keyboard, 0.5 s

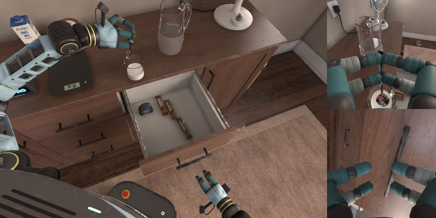R 174 797 121, -48 37 79, -34 -91 22, 26, tips 19 -21 109, 19 21 109, -19 21 109, -19 -21 109. L -87 419 521, 77 31 56, 58 0 -81, 0, tips 19 7 109, 19 -7 108, -19 -7 108, -19 7 108. Camera 1459, 2 88 47, 100 -3 0

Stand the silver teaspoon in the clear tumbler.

L> d2 f67 w2 index 0 1 -1
